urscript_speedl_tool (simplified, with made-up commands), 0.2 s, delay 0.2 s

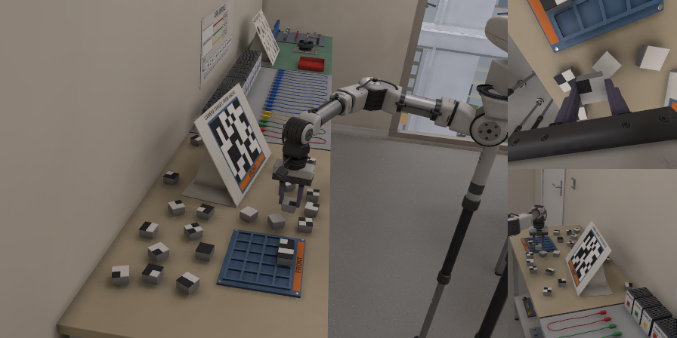R 160 728 1192, 1 100 0, -97 1 26, 40. Base. Camera 818, 3 47 88, 100 -7 0

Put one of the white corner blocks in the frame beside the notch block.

speedl(in_tool([0.140, -0.014, 0.029, 0.01, 0.00, -0.17]), a=5)
rq_move(186)
set_base([0.000, 0.000, 0.00])
